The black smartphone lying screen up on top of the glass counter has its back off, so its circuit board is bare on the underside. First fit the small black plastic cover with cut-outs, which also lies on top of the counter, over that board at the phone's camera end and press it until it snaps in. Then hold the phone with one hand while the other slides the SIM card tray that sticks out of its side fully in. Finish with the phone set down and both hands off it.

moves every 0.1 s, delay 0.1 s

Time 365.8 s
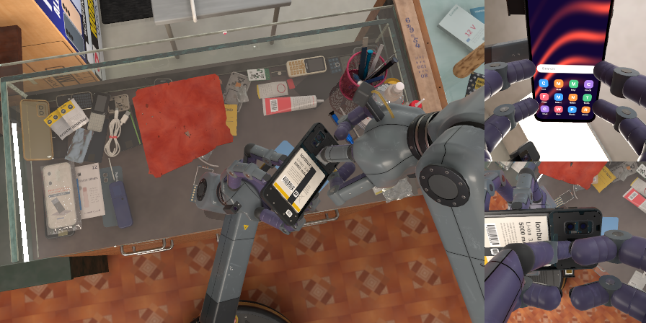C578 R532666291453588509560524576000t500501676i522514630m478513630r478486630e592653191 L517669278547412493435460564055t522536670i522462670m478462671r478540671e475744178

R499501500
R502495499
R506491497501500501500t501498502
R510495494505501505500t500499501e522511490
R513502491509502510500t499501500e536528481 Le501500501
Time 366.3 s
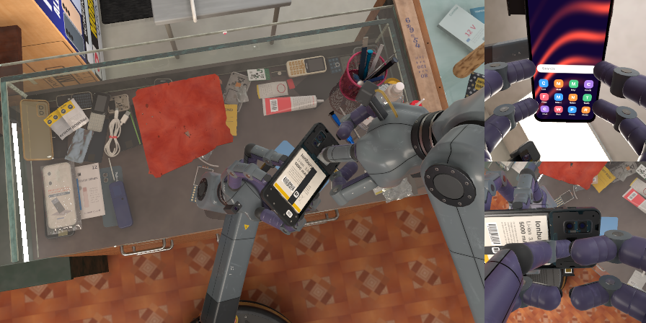C578 R533664291452587511560524576000t501499677i522514630m478513630r478486630e596655189 L517669278546412492435460564055t522536670i522462671m478462671r478540671e475744179

R516507487510502514500t499501499e540540475
R516509486511502515500
R514511487511502515500
R512511487511502515500
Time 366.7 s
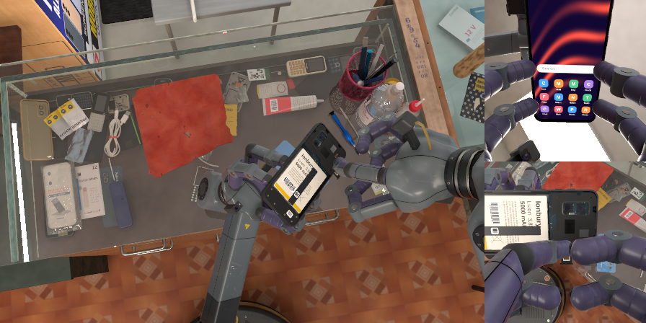C578 R539667286437574526558522578000t500500676i522514630m478513630r478486630e612673177 L517669278546412492435460564055t522536670i522462671m478462671r478540671e475744179

R512511488511502515500
R512511488511502515500
R509511490510501513500
R505512493509501512500
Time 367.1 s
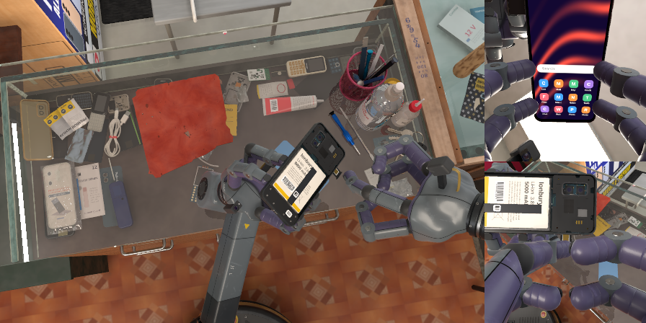C578 R544671281425553539556522580000t500500676i522514630m478513630r478486630e618691163 L517669278546412492435460564055t522536670i522462671m478462671r478540671e475744179

R500513497508501511500
R498514499507501509500
R497511499506501507500
R499507499504501506500
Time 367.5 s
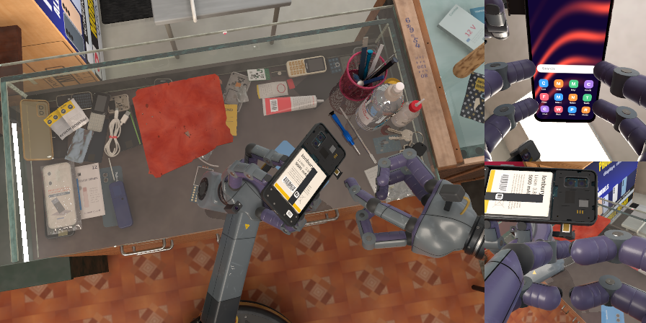C578 R544676280419537546555520581000t500500676i522514630m478513630r478486630e617703155 L517669278546412492435460564055t522536670i522462671m478462671r478540671e475744179

R500504499
hold
hold
hold
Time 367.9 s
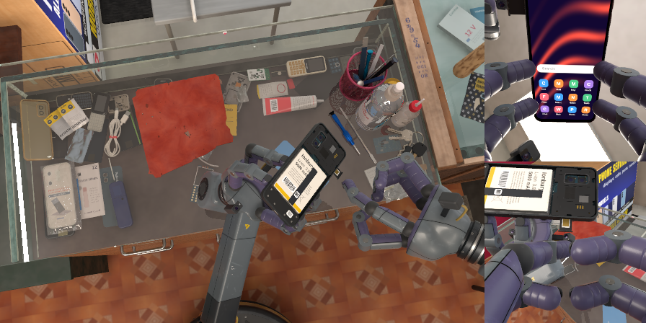C578 R544677280418533547555520581000t500500676i522514630m478513630r478486630e616705154 L517669278546412492435460564055t522536670i522462671m478462671r478540671e475744179

hold
R499499500
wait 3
R497498502
R495497504
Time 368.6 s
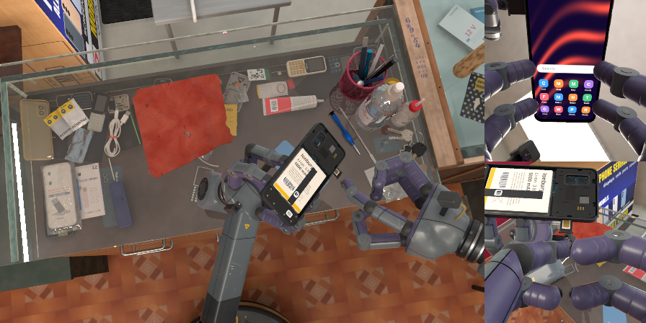C578 R543677280418533547554520581000t500500676i522514630m478513630r478486630e616704155 L517669278546412492435460564055t522536670i522462671m478462671r478540671e475744179

R494497505
R494497505
R495497504
R496496503
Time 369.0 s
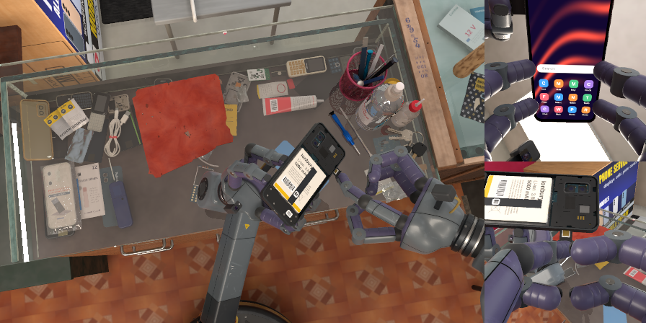C578 R541676283418533547554520581000t500500676i522514630m478513630r478486630e615703157 L517669278546412492435460564055t522536670i522462671m478462671r478540671e475744179

R496496503
R496497504
R496498504
R496498503
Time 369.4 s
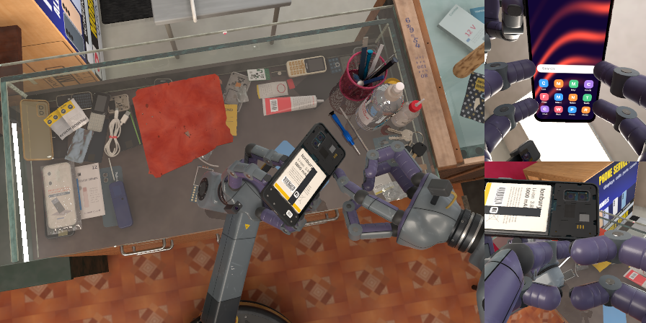C578 R539674284418533547554520581000t500500676i522514630m478513630r478486630e614702159 L517669278546412492435460564055t522536670i522462671m478462671r478540671e475744179

Rt501501500
R499499500
Lt500472488i500540484
hold
R500500500
R504503495
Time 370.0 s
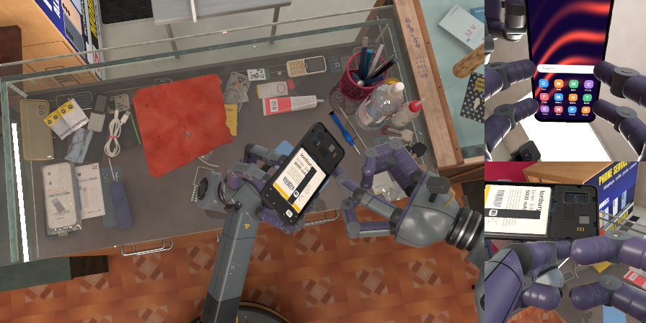C578 R539674285418533547555520581000t500500676i522514630m478513630r478486630e614702159 L517669278546412492434460564055t522536670i522462671m478462671r478540671e475744179

R509505489t501500500 L500500499
R513507481500503497500 L498502502500500503500
R514506474499506493500e520500472 L494504506502500508500
R510505472498509491500 L489508511503500512500
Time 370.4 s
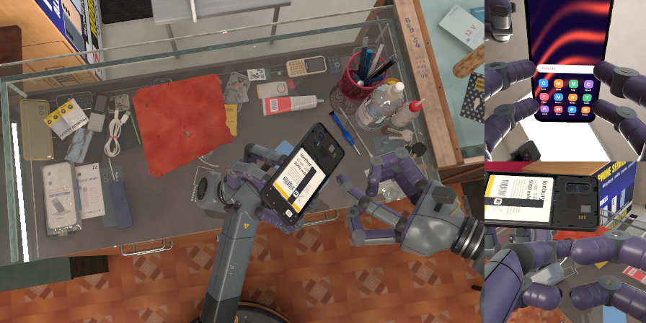C578 R543677279421535550558519579000t501501676i522514630m478513630r478486630e619704151 L517670279549413492436458564055t522536670i522462671m478461671r478540671e472744181

R505502473498510489500t499500500 L485511515504499516500
R503502474498511488500 L484512517504499518500
R504501475498511489500 L484511517504499518500
R504501477498509490500 L485512516504499518500
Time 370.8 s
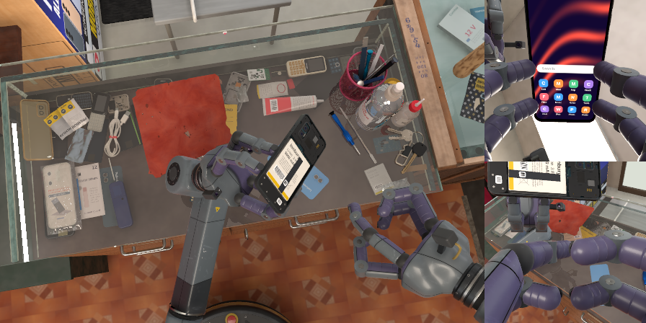C578 R546678268436549560572510569000t500500676i522514630m478513630r478486630e626701141 L511675285568428487448440561055t522536670i522462671m478461671r478540671e456744191

R504500480498508491500 L485511516504499518500
R502501486498506494500 L486512517504499519500
R501501491499504496500 L485512517504499519500
L485512517504499518500
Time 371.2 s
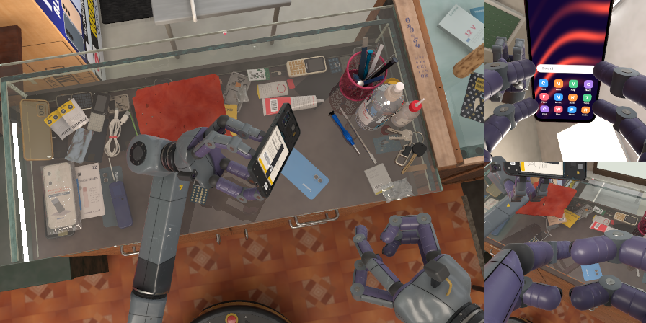C578 R548679260449556565580503560000t500500676i522514630m478513630r478486630e629699137 L505681292586451484466424556055t522536670i522461671m478461671r478540671e440739201

R500500498 L486512517504499518500
L487512516504499519500
L486512516505499519500
L486514516505500518500
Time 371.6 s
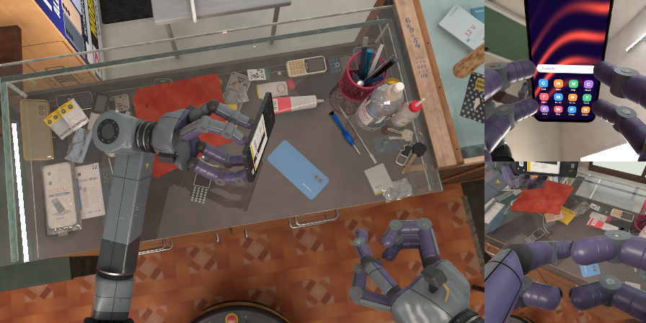C578 R548679259450557566581502559000t500500676i522514630m478513630r478486630e629699137 L500688300596477483489415551055t522536670i522461671m478461671r478540671e426731210

L486515516504500518500
L487515516504500518500
L487515517505499519500
L487516516505500519500
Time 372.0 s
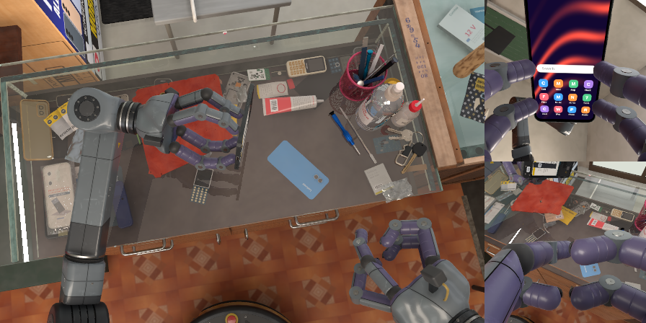C578 R548679259450557565581502559000t500500676i522514630m478513630r478486630e629699137 L494696307598505482512412545055t522536670i522461671m478461671r478540671e416721218

L487516515505500519500
L487516516504500518500
L488516516504500518500e489477515
L488516516505500519500
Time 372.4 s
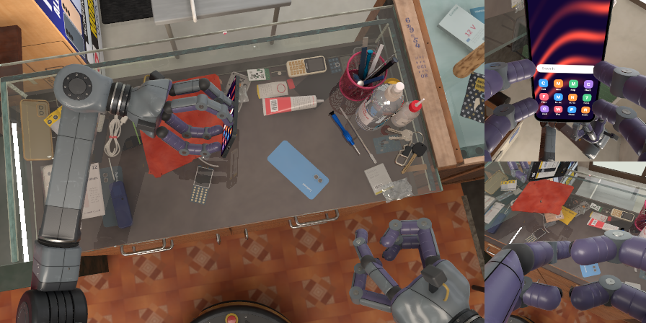C578 R548679259450557565581502559000t500500676i522514630m478513630r478486630e629699137 L488704314593533483537416540055t522536670i522461671m478461671r478540671e410710225

L488516516505500519500
L488516516505500519500
L488516516505500519500
L488515517505500518500
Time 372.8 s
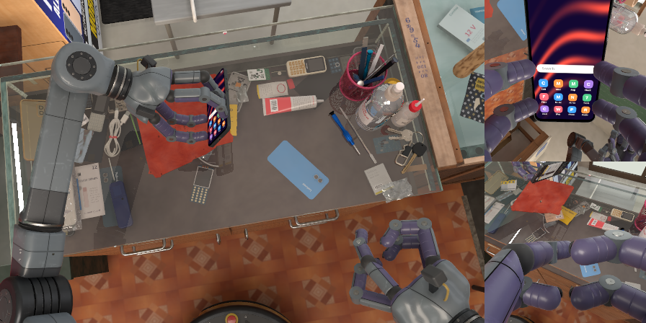C578 R548679259450557565581502559000t500500676i522514630m478513630r478486630e629699137 L482713322580558485559427534055t522536670i522461671m478461671r478540671e406699232

L488515516504500518500
L489515516504500519500
L489515516505500519500
L488515516505501519500
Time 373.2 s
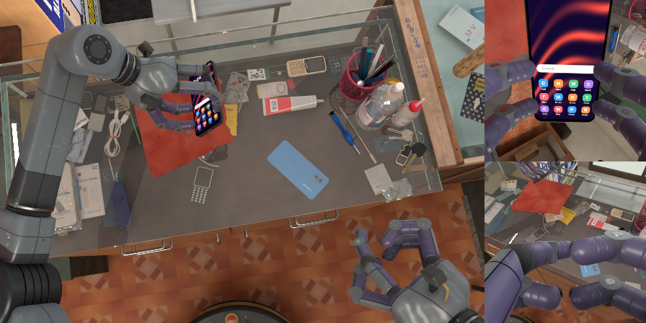C578 R548679259450557565581502559000t500500676i522514630m478513630r478486630e629699137 L477721329560579489578444529055t522536670i522461671m478461671r478540671e406689238

L488515516504501518500
L489515516504500518500
L489516516505500519500
L489515516505501519500
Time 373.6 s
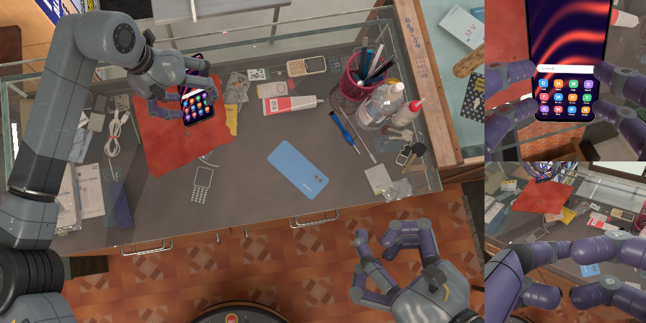C578 R548679259450557565581502559000t500500676i522514630m478513630r478486630e629699137 L470729336537593493591466526055t522536670i522461671m478461671r478540671e410684244

L490515515504501519500
L490518515504501518500
L491521514504501517500
L494527510503501512500
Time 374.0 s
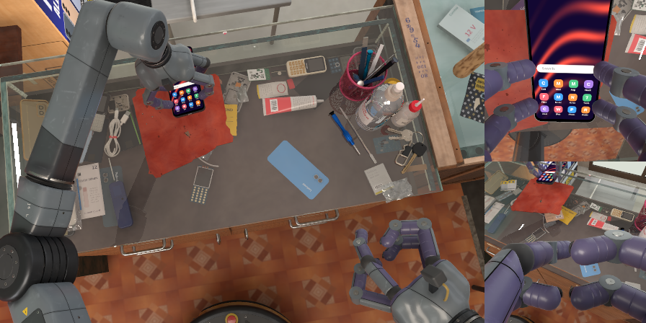C578 R548679259450557565581502559000t500500676i522514630m478513630r478486630e629699137 L465737343510599498597491523055t522536670i522461671m478461671r478540671e417684249

L498532505502500507500
L499531501
L500524499
L500516499e501508497
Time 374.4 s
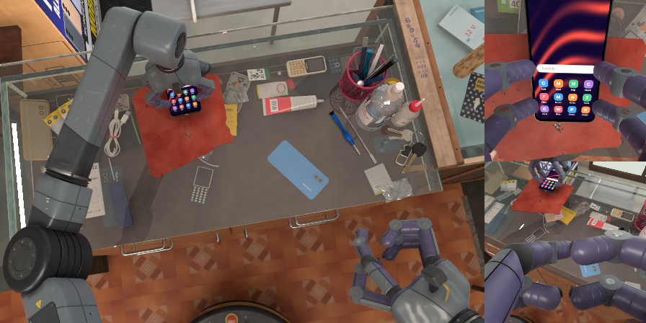C578 R548679260450557565581502559000t500500676i522514630m478513630r478486630e629699137 L463750346500600499597500523055t522536670i522461671m478461671r478540671e419687249

L501509499
L501503500501500500500
hold
hold
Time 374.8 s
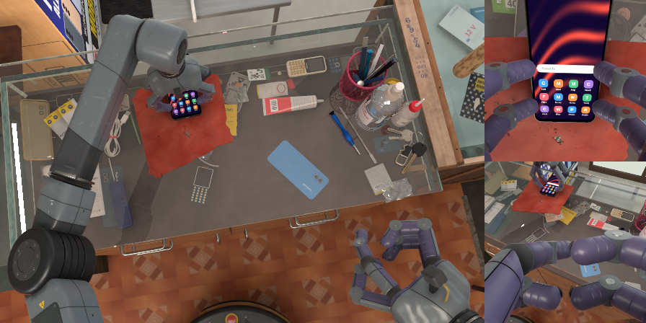C578 R548679259450557565580502559000t500500676i522514630m478513630r478486630e629699137 L463753346500600500597500523055t522536670i522461671m478461671r478540671e420688249

hold
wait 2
R501500501
hold
hold
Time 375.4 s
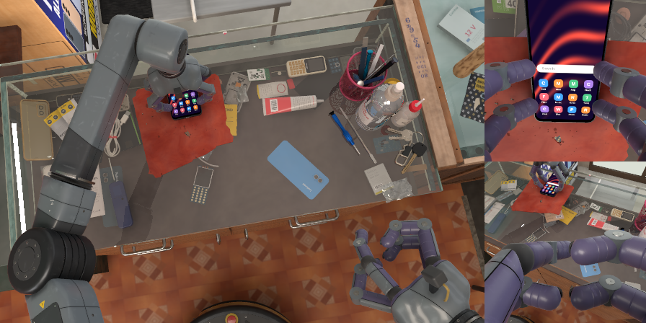C578 R549679259450557565581502559000t500500676i522514630m478513630r478486630e629699137 L463753346500600500597500523055t522536670i522461671m478461671r478540671e420688249

R500500500
hold
Lt500486495i500522494m500522494r500477494
Lt500499500i500501500m500501500r500499500
L500500500t500501503i500499503m500499503r500501503
Lt500503505i500497505m500497505r500503505
L500496500t500504505i500495505m500495505r500505505
L500488500t500508503i500492503m500491503r500507503
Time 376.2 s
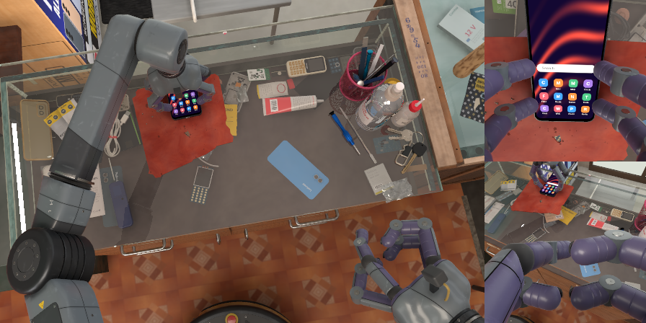C578 R549679259450557565580502559000t500500676i522514630m478513630r478486630e629699137 L463752346500600500597500523059t522538674i522460674m478461674r478542674e420688249

L500476499502500500500t500509501i500492501m500492501r500506501
L500463497504500500500t500508500m500494500r500505500
L499464493508500500500t500505500
L499475489514500499500t500503500i500498500m500498500
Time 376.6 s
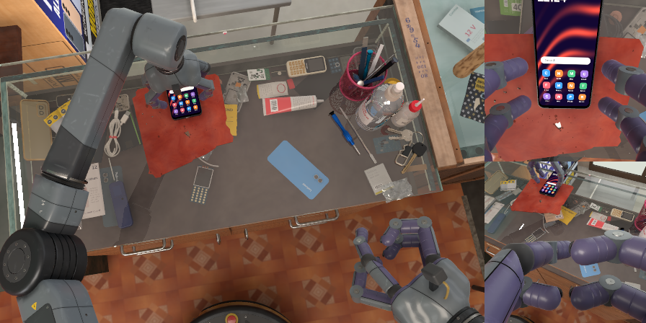C578 R549679260450557565580502559000t500500676i522514630m478513630r478486630e629699137 L463740345500600505597499523077t522548676i522451676m478452676r478549676e413683246

L499485487516500499500r500501500e456468475
L499489487516500499500e460454477
L501490487516500499500t500501500
L502491488515501499500
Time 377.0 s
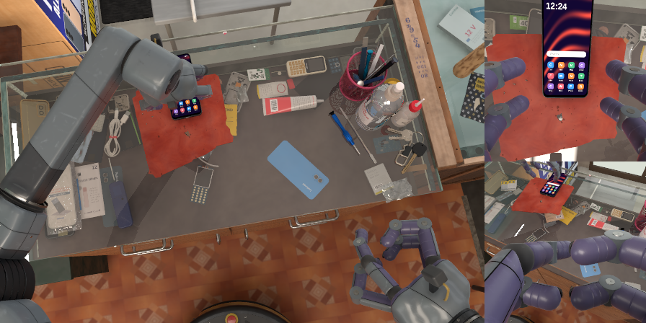C578 R548679260450557565580502559000t500500676i522514630m478513630r478486630e629699137 L462734341500596529597493522080t522550676i522450676m478450676r478550676e396665236

L502491488514501499500
L500491488514500499500e491445483
L499492489514500499500e495455484
L499493492511500499500
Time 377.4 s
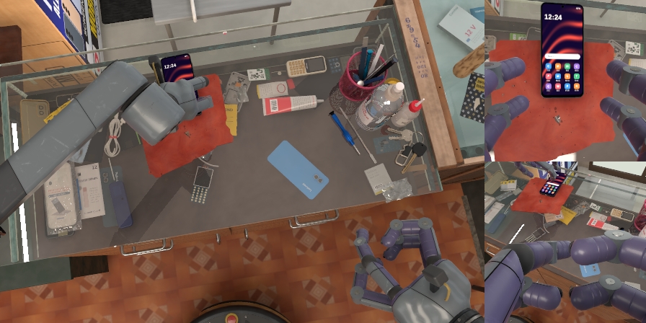C578 R549679259450557565580502559000t500500676i522514630m478513630r478486630e629699137 L463730336501587550597488519081t522550676i522450676m478450676r478550676e392641229

L499496494507501500500
R500501500 L500498497
L500499500501500500500
hold
